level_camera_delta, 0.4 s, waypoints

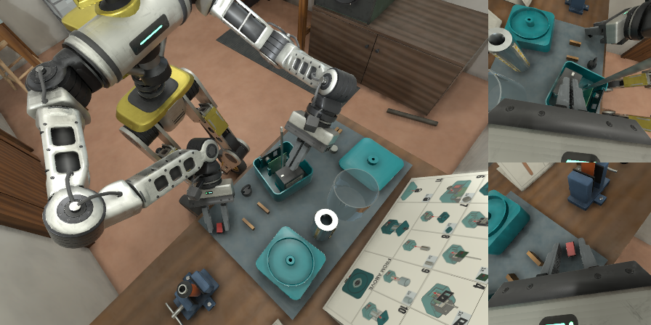R -162 666 175, 6 71 -70, -100 0 -9, 33. L 41 585 304, -47 74 -48, -72 0 70, 4. Base. Camera 707, -12 87 47, 99 14 0

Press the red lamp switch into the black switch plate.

R500499500500499500467 L501499500500500500503 B499500500
